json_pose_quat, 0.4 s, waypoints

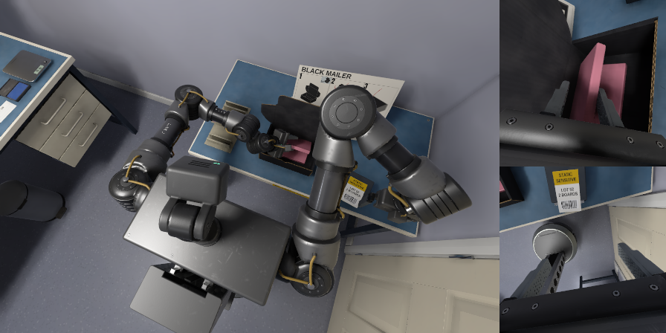R 307 -428 307, 0 0 -100, 0 -100 0, 110. L 529 -100 98, 56 -56 -61, -74 -1 -67, 44. Base. Camera 51 -117 1023, 31 15 -94, 39 -92 -2
{"right": {"position": [0.307, -0.428, 0.307], "rotation": [0.001, 1.000, 0.001, 0.000], "gripper": 0.110}, "left": {"position": [0.529, -0.100, 0.098], "rotation": [0.050, -0.561, 0.701, -0.438], "gripper": 0.044}, "base": [0.000, 0.000, 0.000]}

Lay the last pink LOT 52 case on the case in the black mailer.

{"right": {"position": [0.307, -0.428, 0.306]}, "left": {"position": [0.532, -0.101, 0.093], "rotation": [0.025, -0.575, 0.701, -0.421], "gripper": 0.063}}
